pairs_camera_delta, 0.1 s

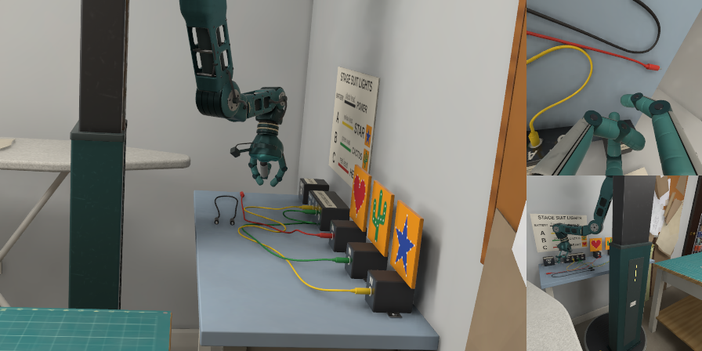R 8 21 1937, -1 84 55, 19 -53 82, 30, tips 0 30 106, 17 10 152, -17 10 152. Base. Camera 491, 7 -98 -21

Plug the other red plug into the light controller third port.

position x=-28 y=-9 z=+35 rotation rx=+0.6 ry=-7.3 rz=-1.6 grip=-1 thumb thumb_x=+0 thumb_y=+0 thumb_z=+0 index index_x=+0 index_y=+0 index_z=+0 middle middle_x=+0 middle_y=+0 middle_z=-1 | base forward=+0 left=+0 turn_left=+0.0
